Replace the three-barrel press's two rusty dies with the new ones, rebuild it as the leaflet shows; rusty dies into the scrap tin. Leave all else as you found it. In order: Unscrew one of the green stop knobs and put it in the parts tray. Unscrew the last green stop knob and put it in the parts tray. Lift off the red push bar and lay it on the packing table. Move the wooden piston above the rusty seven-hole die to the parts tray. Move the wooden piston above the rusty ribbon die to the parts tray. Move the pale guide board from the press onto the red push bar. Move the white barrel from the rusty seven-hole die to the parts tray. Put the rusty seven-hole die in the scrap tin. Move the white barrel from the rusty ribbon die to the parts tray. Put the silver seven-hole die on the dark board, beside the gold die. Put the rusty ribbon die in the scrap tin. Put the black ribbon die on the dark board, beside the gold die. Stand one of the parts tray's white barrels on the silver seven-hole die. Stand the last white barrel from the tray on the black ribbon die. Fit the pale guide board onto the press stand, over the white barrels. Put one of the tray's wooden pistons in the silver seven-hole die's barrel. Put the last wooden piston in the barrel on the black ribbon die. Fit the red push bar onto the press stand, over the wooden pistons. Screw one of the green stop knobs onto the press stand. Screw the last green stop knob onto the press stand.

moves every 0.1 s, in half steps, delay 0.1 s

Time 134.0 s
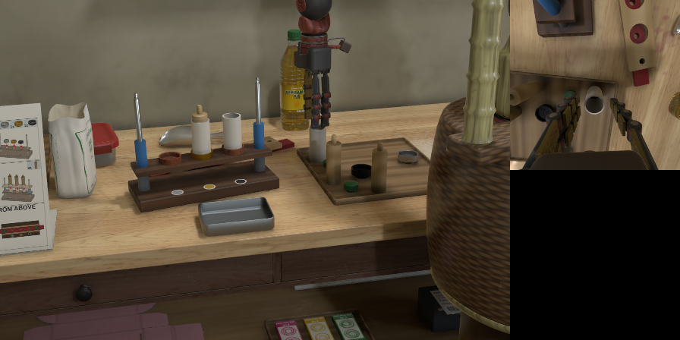C523 R528656706500600501465499594056e568509647

R406444480
R399452476
R396460477
R395470476
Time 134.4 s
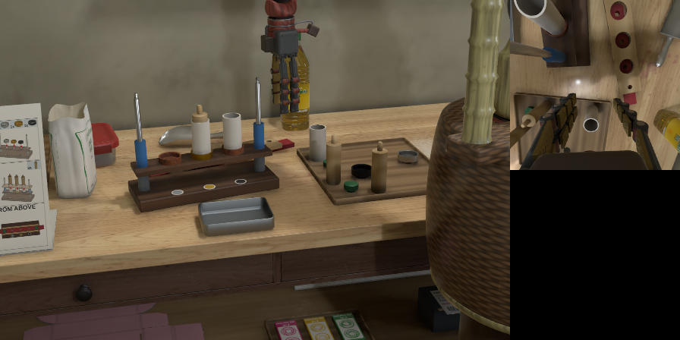C523 R506644702501600501465500594068e561507641

R395478476499500502500
R394482473
R393482470
R393478467
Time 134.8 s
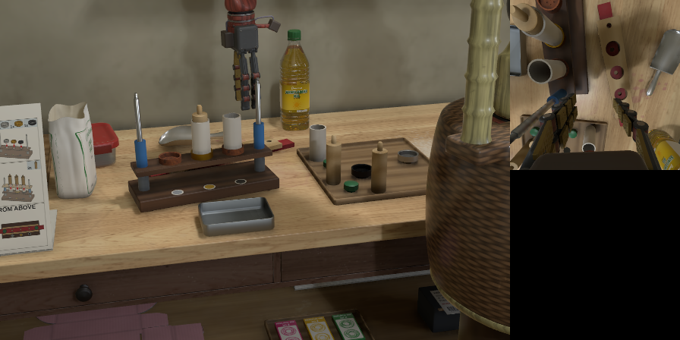C523 R485640697501600500465500594068e550512637

R395478464
R396476462
R396478458
R403486448
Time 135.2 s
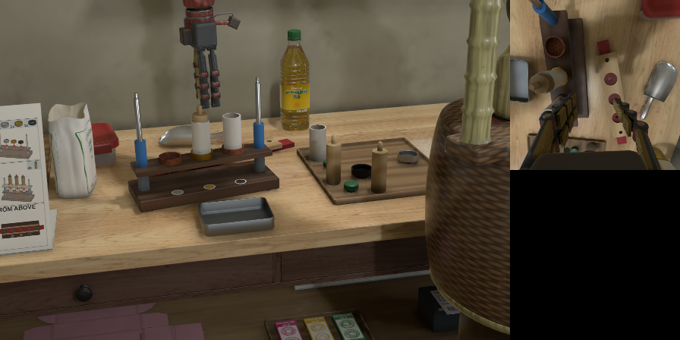C523 R462636690501600500465500594068e538520633

R412496437
R435512423
R459528415
R490544408
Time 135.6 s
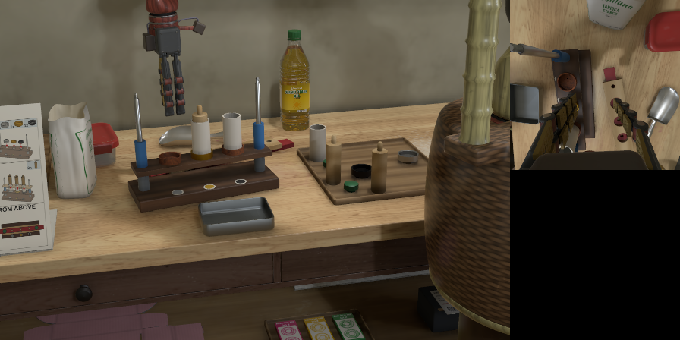C523 R442637675501600500465500594068e529529626

R508550413
R517546432
R515536457
R508522479
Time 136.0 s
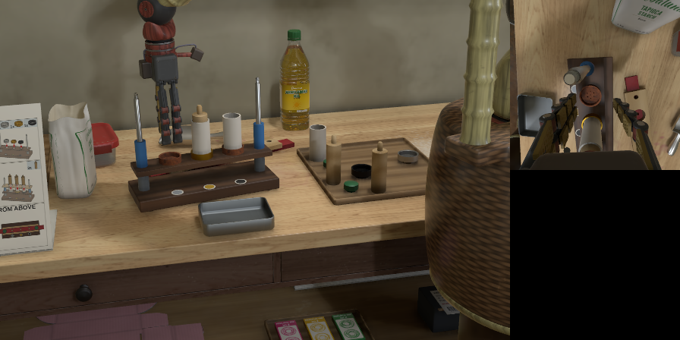C523 R442647659500600500465499594068e526527618

R507514493
R503502499
hold
hold
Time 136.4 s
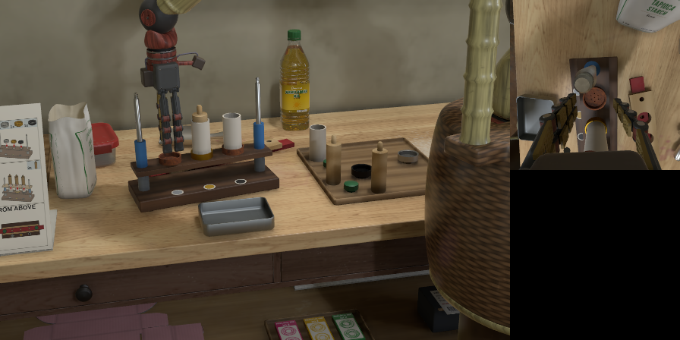C523 R443651657500600500465500594068e526528617

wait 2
R503514499
R503532499
R504542498
R503532499
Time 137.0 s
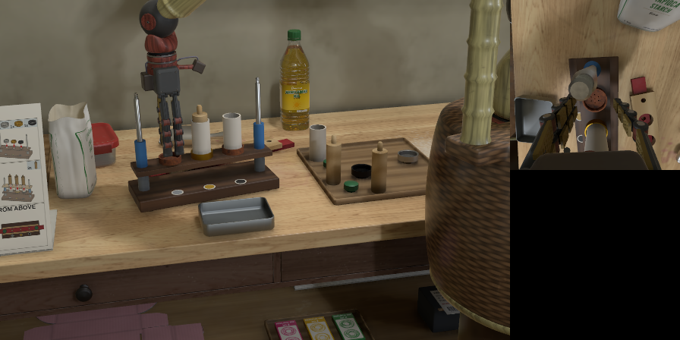C523 R443654657500600500465500594068e525530618

R504518498
hold
hold
R504496498500500500474
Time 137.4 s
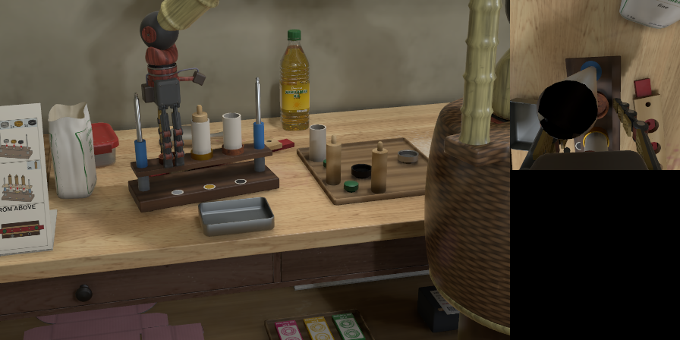C523 R443659657500600500465500594068e524533618

hold
R503496499
hold
hold
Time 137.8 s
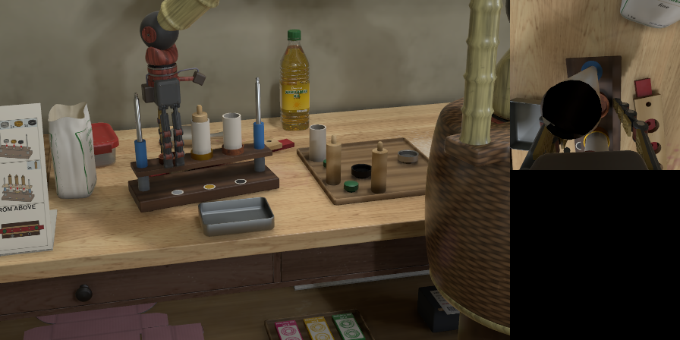C523 R443659657500600500465500594066e524534618

hold
hold
hold
hold
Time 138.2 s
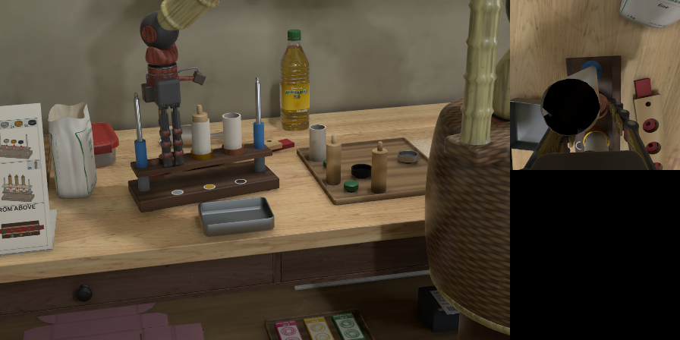C523 R443659657500600500465500594049e524534618

hold
R503496499500500500490
hold
hold
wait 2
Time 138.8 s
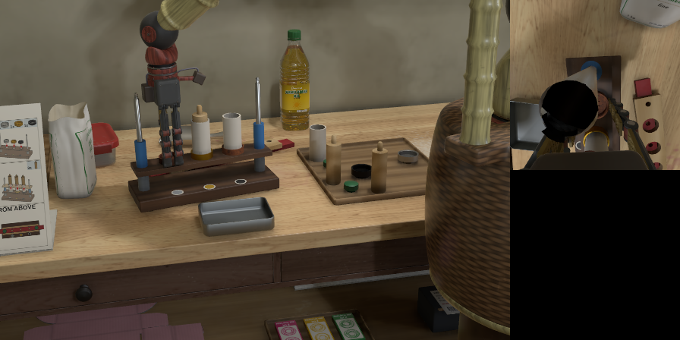C523 R443659657500600500465500594049e524534618

hold
R504480498
R507464497
R517450485
R535448468
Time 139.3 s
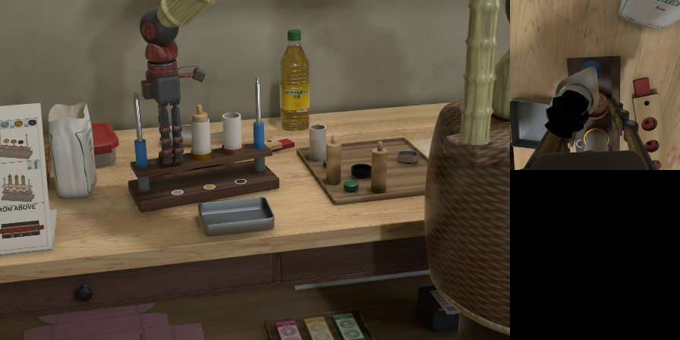C523 R443656657500600500465500594049e525531618

R553458443500502500500
R565474428500504500500
R570500416501508498500
R566516414499512497500
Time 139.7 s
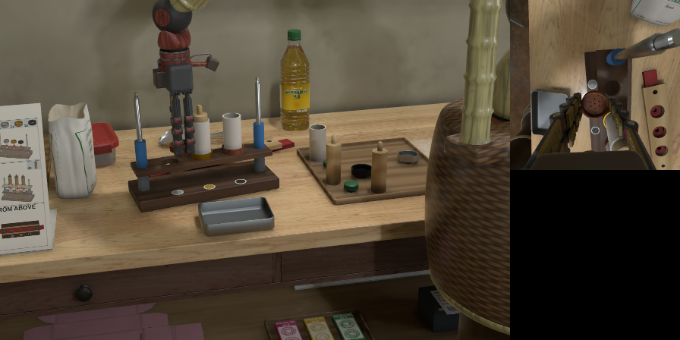C523 R453649647499600500466499594049e531516612

R564534415499516497500
R557542418498516499500
R553554427498514499500
R543560440498512499500
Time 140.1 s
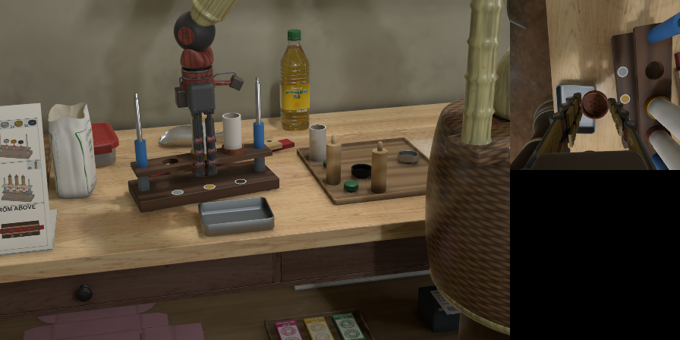C523 R465656629500600501476499597049e534510604

R530558460
R515544481
R509522494
hold
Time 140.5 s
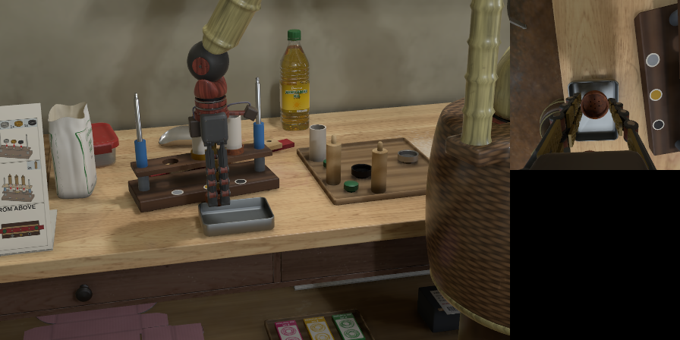C523 R471667620501600500481500598049e532515601

R503494499
hold
R503500499
R503514499
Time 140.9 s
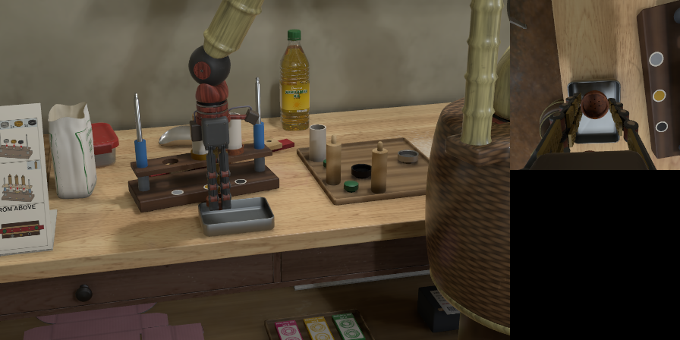C523 R472669620500600500481500598049e531515601

R504532498
R504540498
R501536498501500503513
R503520499
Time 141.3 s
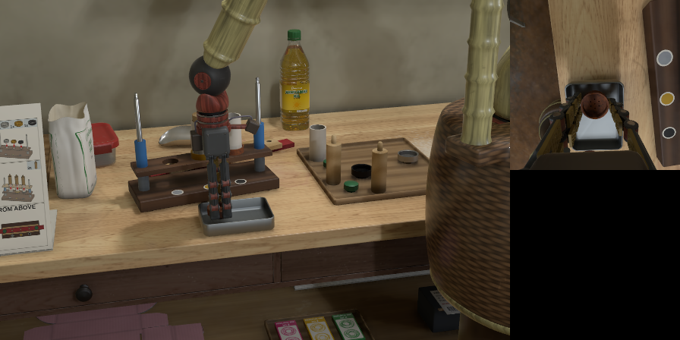C523 R472675620501600500481500598049e529520601

hold
hold
hold
hold
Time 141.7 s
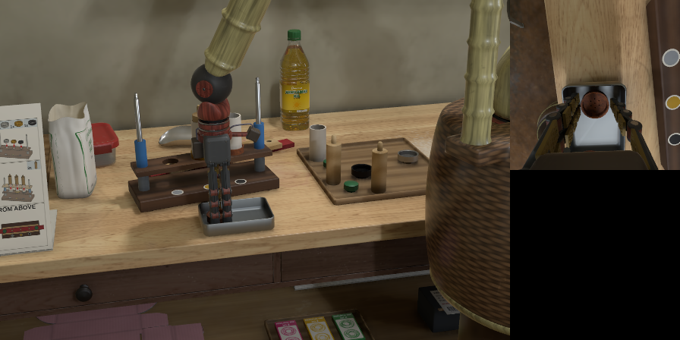C523 R472678620500600500481500598060e529522602

hold
hold
R503474499
R503450502
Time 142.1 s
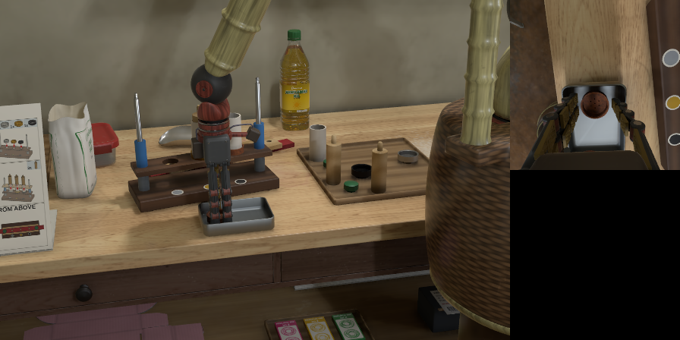C523 R472678620500600500481500598062e529522602

R504420517500498500497
R509406534
R508398555500494500500
R510404566500492500500
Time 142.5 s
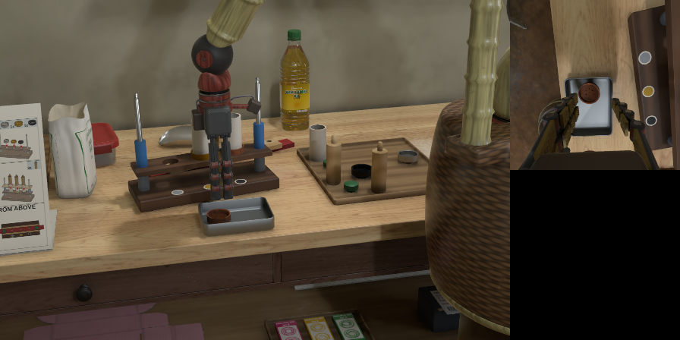C523 R473662625499600500480500598062e534511602

R512410574499490497500
R512412579499488497500
R510412582500488500500
R511416583500490500500
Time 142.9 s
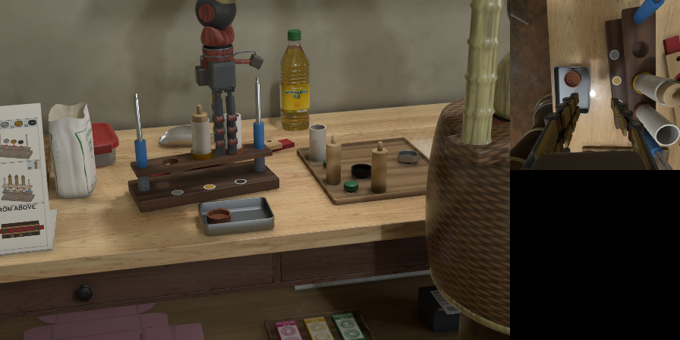C523 R475643640500600500472500596059e542501608

R514424587501492498500
R515438592501492498500
R513466591
R511496583500496500500
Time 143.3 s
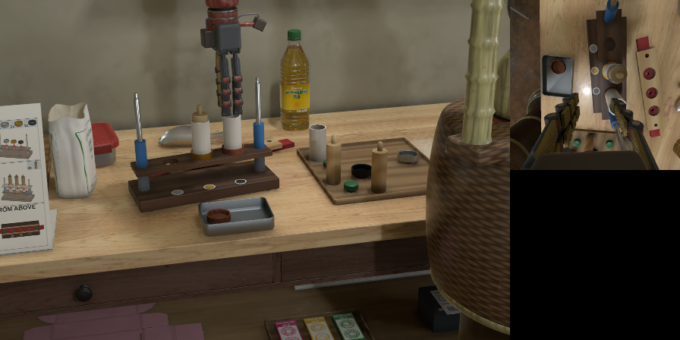C523 R477629659500600500466500594059e548496614

R510520559
R507530533503498499500
R505520510
hold
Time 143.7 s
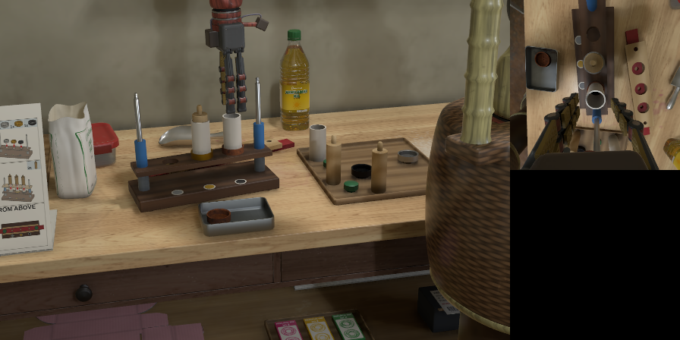C523 R478633670500600499465501594059e548501622

hold
R503496499
R502502501
R502522501
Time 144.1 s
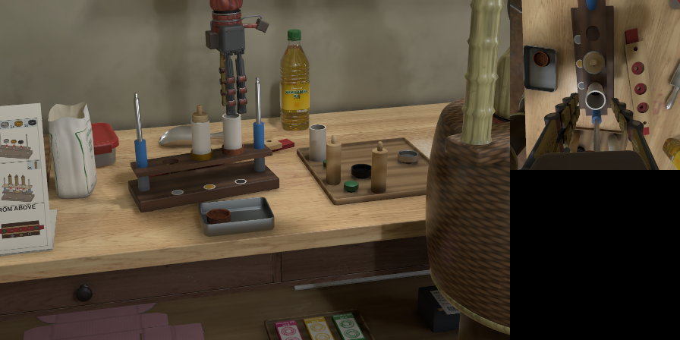C523 R478634670500600500465500594059e548501622

R503542499
R504550498
R503542499
R503524499
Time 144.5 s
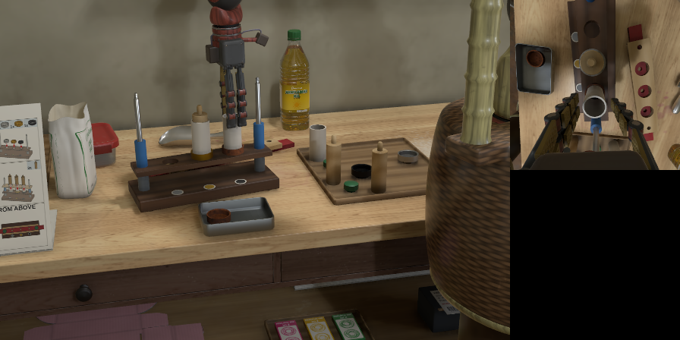C523 R478643671501600500465500594059e545506624

hold
R503494499
R504494498499500502474
hold
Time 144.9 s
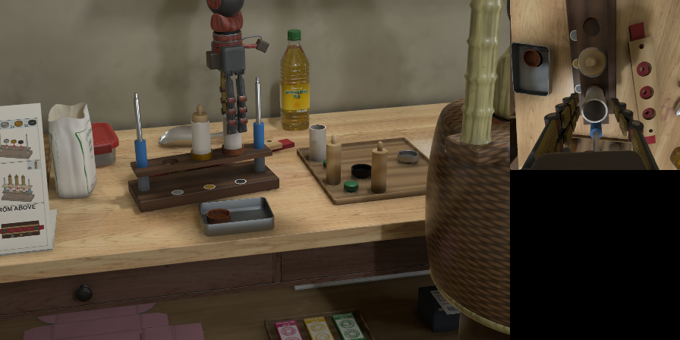C523 R478645671500600500465500594059e544508624

hold
hold
hold
R503496499
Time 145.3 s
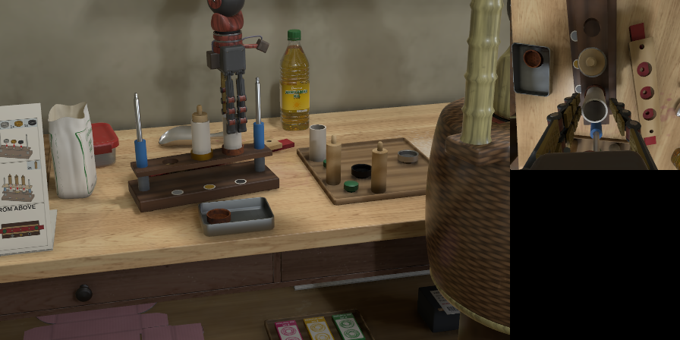C523 R478645671500600500465500594050e545508624

hold
hold
hold
hold
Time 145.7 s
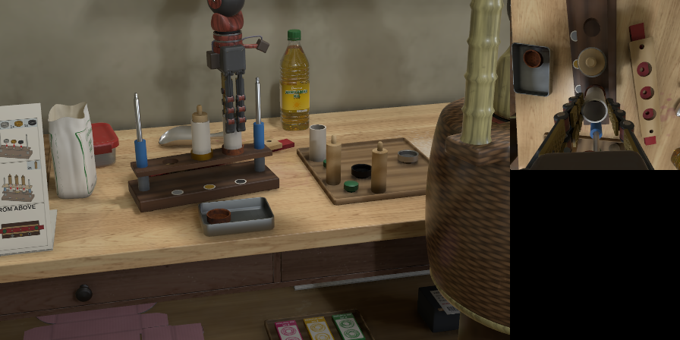C523 R478646671500600500465500594040e545508624

R503496499500500500490
hold
hold
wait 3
R504478498
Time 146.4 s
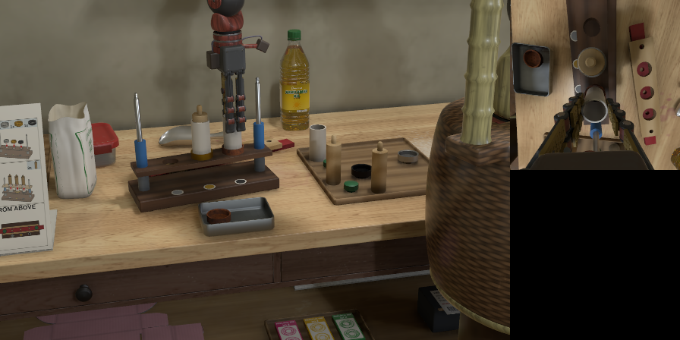C523 R478645671500600500465500594040e545508625

R505460496
R513456487
R529468473
R548472457
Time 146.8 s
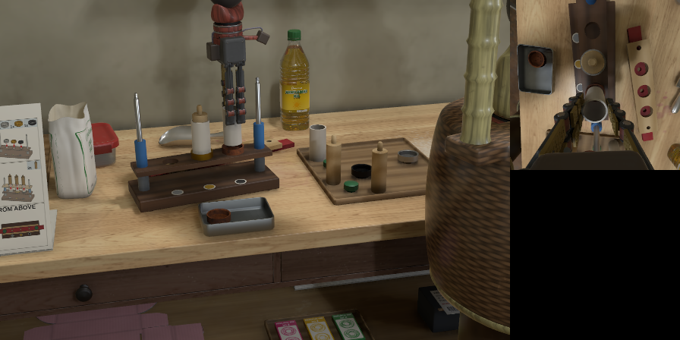C523 R479640670500600500465500594040e547504623

R567470447
R587476453
R595484470
R598498503
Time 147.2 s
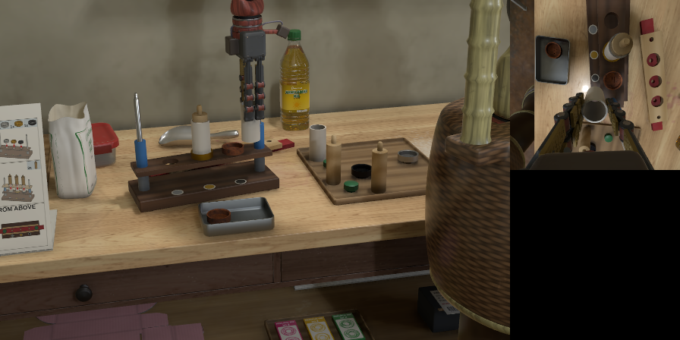C523 R492635660499600500465499594040e555493617

R593512533
R588522556
R581526566
R580524568
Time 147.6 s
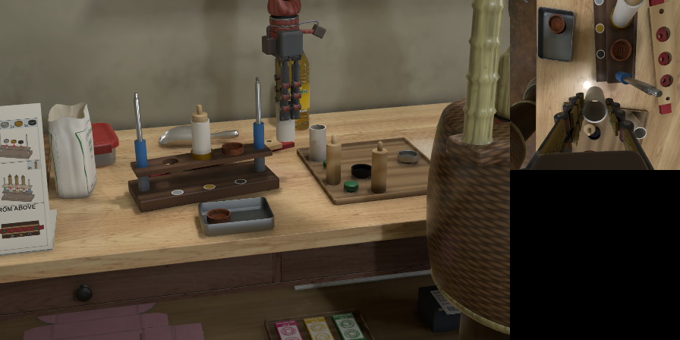C523 R509636664499600499465500594040e564490620

R580524568
R580524568
R578528568
R574536570
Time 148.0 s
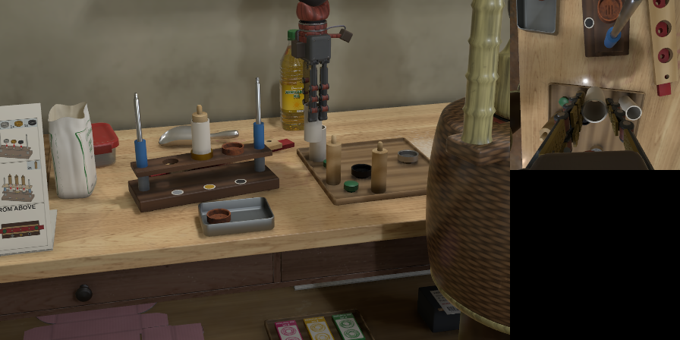C523 R527643680500600499465501594040e571493630

R568544572
R562548570
R555546566
R542540550
